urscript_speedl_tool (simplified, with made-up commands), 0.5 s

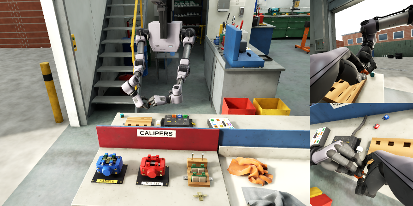R -71 779 1532, 70 54 47, 9 58 -81, 14, tips 15 26 108, 23 65 109, 5 45 63, -12 43 56, -28 40 51. L -64 762 1524, -74 59 31, 66 58 48, 3, tips 15 -37 124, 21 -55 126, 5 -55 125, -12 -42 56, -28 -40 51. Base. Camera 884, -1 45 89, 100 3 0

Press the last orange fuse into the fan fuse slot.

right: speedl(in_tool([0.006, -0.001, -0.012, 0.00, 0.00, 0.00]), a=5)
right: rq_move(221)
right: set_thumb([-0.005, -0.022, 0.007])
right: set_index([0.002, 0.022, 0.009])
right: set_middle([0.000, 0.000, 0.000])
right: set_ring([0.000, 0.000, 0.000])
right: set_little([0.000, 0.000, 0.000])
left: speedl(in_tool([0.000, 0.000, -0.018, 0.00, 0.00, 0.00]), a=5)
left: rq_move(254)
left: set_thumb([0.000, 0.000, 0.000])
left: set_index([0.000, 0.000, 0.000])
left: set_middle([0.000, 0.000, 0.000])
left: set_ring([0.000, 0.000, 0.000])
left: set_little([0.000, 0.000, 0.000])
set_base([0.000, 0.000, 0.000])
